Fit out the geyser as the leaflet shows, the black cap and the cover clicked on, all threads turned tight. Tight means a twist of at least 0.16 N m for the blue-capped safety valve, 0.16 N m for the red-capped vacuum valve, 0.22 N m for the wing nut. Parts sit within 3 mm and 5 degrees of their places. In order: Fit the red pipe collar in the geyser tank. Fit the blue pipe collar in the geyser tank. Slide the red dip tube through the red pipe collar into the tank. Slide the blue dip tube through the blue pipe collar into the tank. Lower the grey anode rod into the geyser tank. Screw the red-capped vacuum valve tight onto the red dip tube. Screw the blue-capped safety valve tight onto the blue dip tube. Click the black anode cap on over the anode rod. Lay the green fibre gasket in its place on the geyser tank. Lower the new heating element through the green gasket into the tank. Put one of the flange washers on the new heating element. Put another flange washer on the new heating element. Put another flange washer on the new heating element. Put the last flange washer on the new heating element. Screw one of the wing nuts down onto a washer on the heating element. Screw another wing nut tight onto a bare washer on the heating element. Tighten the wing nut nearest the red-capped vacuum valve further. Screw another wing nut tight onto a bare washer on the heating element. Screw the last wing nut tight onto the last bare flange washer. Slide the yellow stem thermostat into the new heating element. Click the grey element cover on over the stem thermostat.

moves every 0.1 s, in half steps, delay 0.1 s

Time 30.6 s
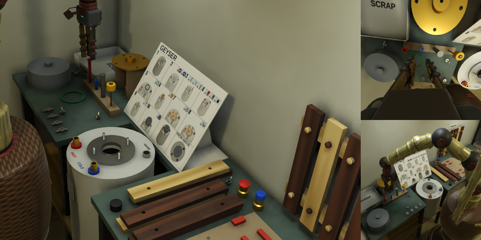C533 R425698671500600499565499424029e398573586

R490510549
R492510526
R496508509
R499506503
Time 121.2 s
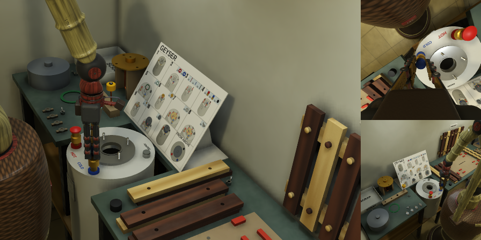C533 R448719544500600500515500599028e404557526

R499500498499622498500
R499500498499622498500
R499500498500624500500
R499500498500624500500
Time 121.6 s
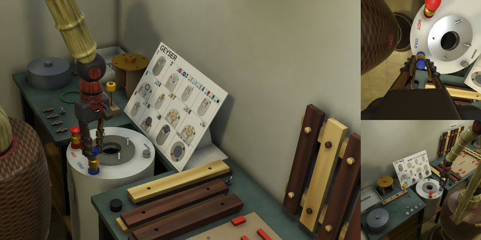C533 R448719544500600500579500561028e404557526

R499500498500624500500
R499500498500622500500
R499498498501622497500
R497498499499624498500
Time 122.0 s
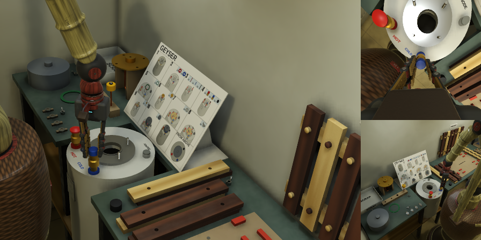C533 R448719544500600500594500467028e404557526

R497498499499624498500
R497498499499622498500
R497498499501622497500
R497498499501622497500
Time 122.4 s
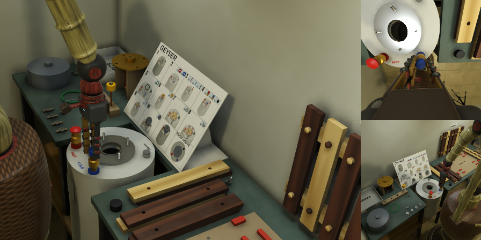C533 R448719544500600500543500410028e404557526

R497498499500622500500
R497498499500622500500
R497498499500622500500
R498498501500622500500
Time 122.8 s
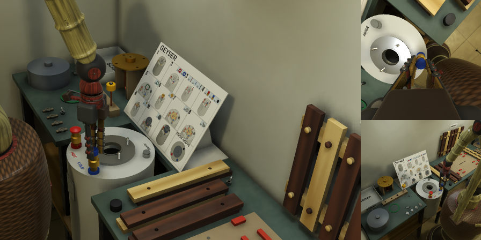C533 R448719544501600500448500415028e404557526

R498498501500622500500
R498498501500622500500
R500498500500622500500
R500498500499622498500
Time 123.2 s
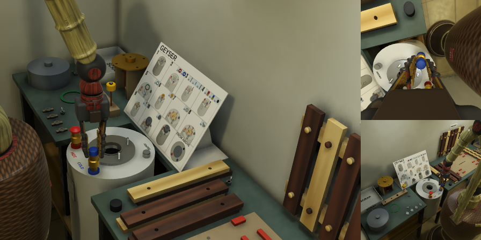C533 R448719544500600500403500476028e404557526

R500498500499622498500
R500498500500622500500
R500498500502614499500
R500498500501572497500
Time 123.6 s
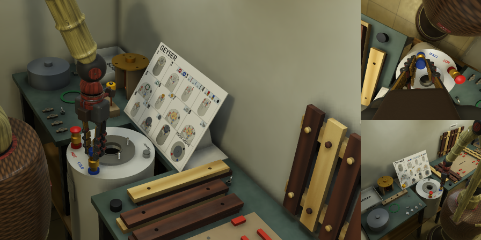C533 R448719544500600500427500568028e404557526

R500498500499528498500
hold
hold
R499498498502498499510
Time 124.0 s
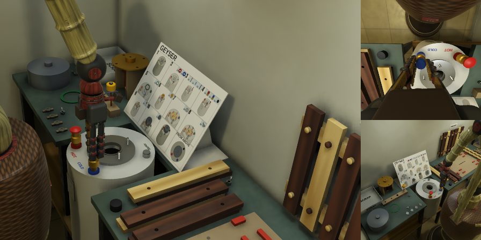C533 R448719544500600499444500583028e404557526

R499498498502498499507
hold
hold
hold
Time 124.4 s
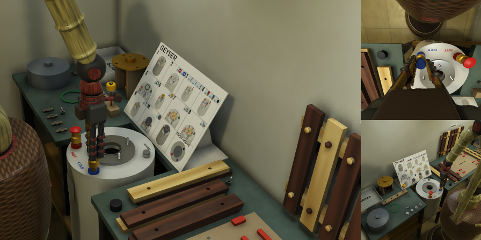C533 R448719544500600500443500582028e404557526

hold
R499498498500492500500
R499498498500450500500
R499498498500406500500
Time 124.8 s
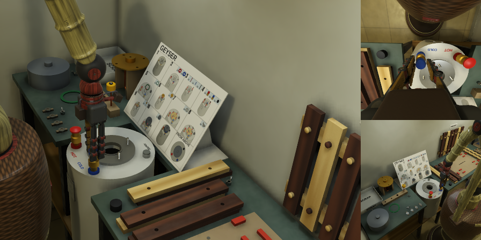C533 R448720544500600500442500581035e404557526

R499496498500382500500
R499496498500376500500
R499498498500376500500
R498498497500378500500
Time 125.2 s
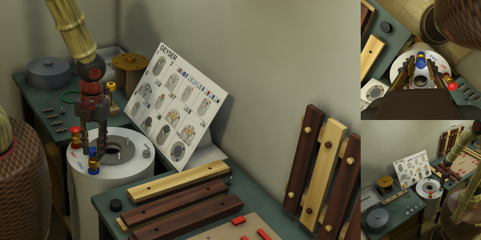C533 R448719544500600500402501517035e404557526

R498498497500378500500
R499496498501376502500
R499496498501376502500
R501498497500376500500
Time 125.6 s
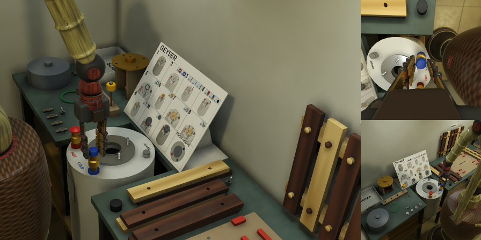C533 R448720544501600500425500434035e404557526

R498498497500376500500
R498498497500376500500
R499496498500378500500
R499498498500378500500
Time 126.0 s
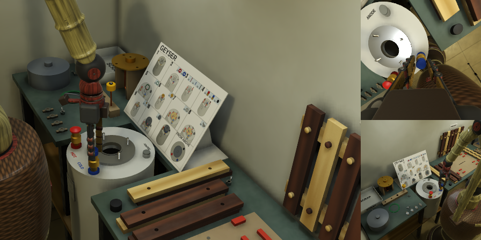C533 R448720544501600500516500401035e404557526

R499498498500376500500
R499498498500376500500
R499496498500378500500
R498496497500378500500
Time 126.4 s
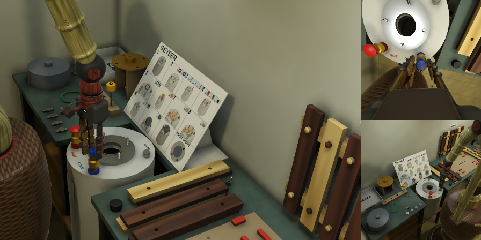C533 R448720544501600500587500451035e405557526

R498496497500376500500
R499498498500376500500
R499498498500376500500
R499498498500376500500
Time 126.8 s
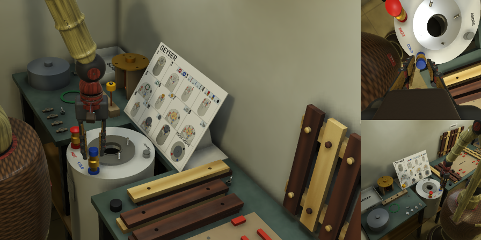C533 R448719544500600500593500537035e405557526

R499496498500378500500
R499496498500378500500
R501496497500376500500
R501498497500384500489
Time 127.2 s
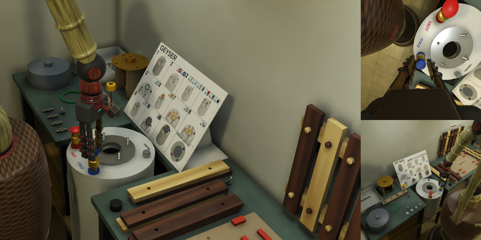C533 R448719544500600500539500592035e405557526

R499498498500426500500
hold
R499496498500496500500
hold
